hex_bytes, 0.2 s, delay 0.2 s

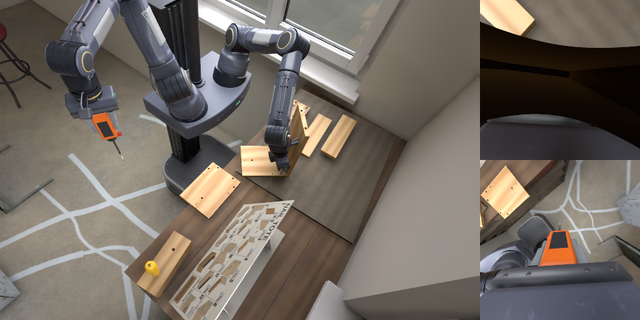R -330 614 481, 0 100 0, -93 0 -38, 42. L 263 899 550, 34 94 3, 10 0 -100, 18. Base. Camera 970, 8 84 53, 100 -9 0

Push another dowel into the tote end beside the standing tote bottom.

7FA805800800800800B547E17FC862800800800D5B800800800
